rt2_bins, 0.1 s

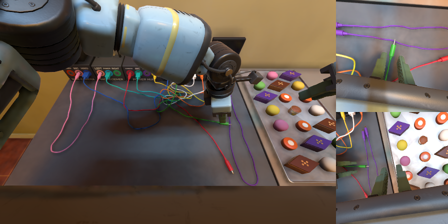R 414 -346 185, 35 1 -94, 0 -100 -1, 19. L 441 -181 51, -6 -34 -94, -98 19 0, 24. Base. Head 0 55. Camera 193 0 430, 57 0 -82, 0 -100 0

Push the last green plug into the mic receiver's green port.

0 128 128 128 128 128 128 211 127 125 121 128 127 128 200 128 128 128 128 128
